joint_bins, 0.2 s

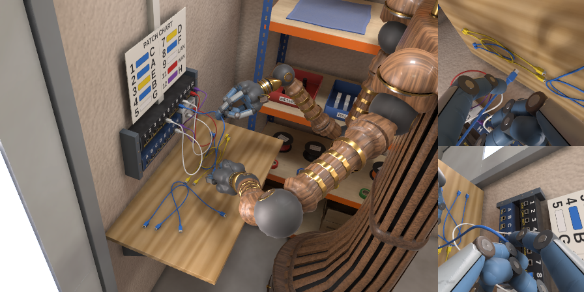R joints -67 7 46 134 23 -75 49, 614 106 370, 63 69 -37, 78 -54 32, 0, tips 0 18 152, 8 0 177, 0 -24 111, -10 0 178. L joints 65 84 -138 121 -29 -18 100, 583 160 132, 53 -62 -58, -43 40 -81, 0, tips 0 -21 147, 22 0 179, 0 24 105, -22 0 179. Torso joints 478. Base. Camera 266 1226 1254, 22 -72 -66, -94 -34 5

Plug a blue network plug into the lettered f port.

128 128 128 128 128 129 128 0 128 128 128 128 128 128 128 128 128 128 128 128 112 129 124 128 138 105 134 0 128 128 127 128 128 128 128 128 128 128 128 128 129 128 128 128
